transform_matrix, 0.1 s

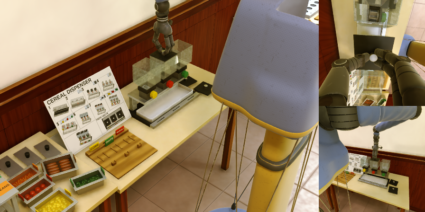R 705 -207 369, -3 -1 -100, -100 1 3, 10, tips 0 -16 175, 15 16 177, -15 16 177. Base. Camera -559 1402 1522, 50 -62 -60, -78 -63 1
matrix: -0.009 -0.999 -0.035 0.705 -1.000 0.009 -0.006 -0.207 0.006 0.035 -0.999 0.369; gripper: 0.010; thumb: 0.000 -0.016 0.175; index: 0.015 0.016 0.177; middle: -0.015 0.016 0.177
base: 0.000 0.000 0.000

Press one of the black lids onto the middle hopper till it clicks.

matrix: -0.008 -0.999 -0.042 0.705 -1.000 0.009 -0.007 -0.207 0.007 0.042 -0.999 0.364; gripper: 0.009; thumb: 0.000 -0.018 0.175
